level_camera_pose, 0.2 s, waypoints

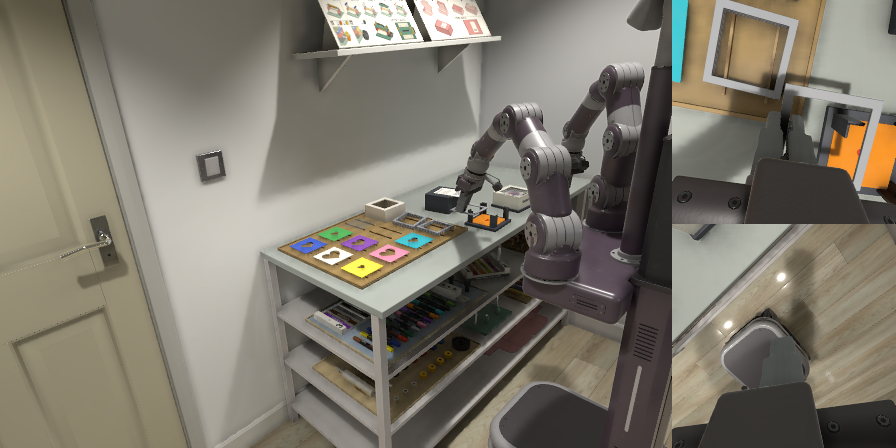R 774 531 1486, -3 99 10, 98 0 21, 0. L 401 551 1450, -23 94 24, 74 1 68, 9. Base. Camera 1445, -3 37 93, 100 8 0
R694633621497599510598500521000 L600638613477594524574501568009 B500500500

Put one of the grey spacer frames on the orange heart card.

R693633621497599510598500521000 L608638613479594526577500564008
